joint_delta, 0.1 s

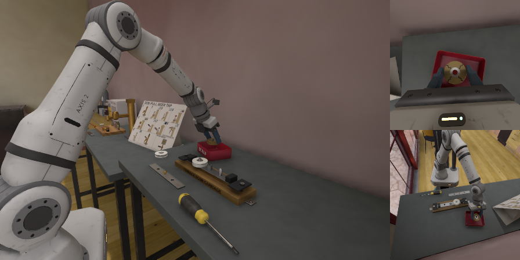R joints -33 27 97 -20 28 -145, 627 328 922, 49 13 -86, 24 -97 -1, 55. Torso joints 382. Camera 220 -402 1170, 39 89 -24, 92 -40 0

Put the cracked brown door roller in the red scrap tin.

R501518514477470525496
